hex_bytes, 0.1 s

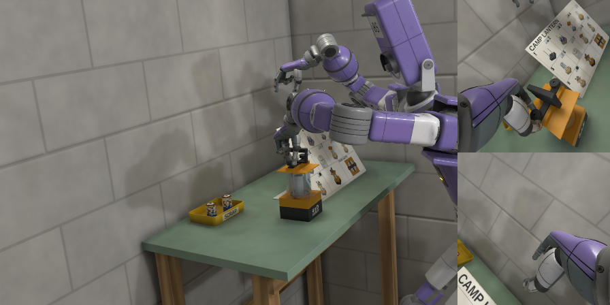R 180 263 1987, -32 94 12, -88 -34 33, 28, tips 16 17 124, 15 77 126, 6 44 74, -10 40 66. L 151 445 1661, -1 100 0, 43 0 -90, 11, tips 15 -29 124, 15 -64 125, 6 -45 62, -10 -43 55. Base. Camera 643, -2 23 97, 99 11 0

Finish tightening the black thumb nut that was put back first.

800800800800800800B558008008008008008008008008008008008008018017FB8008008B5FFF800800800800800800800800800800800800800800800
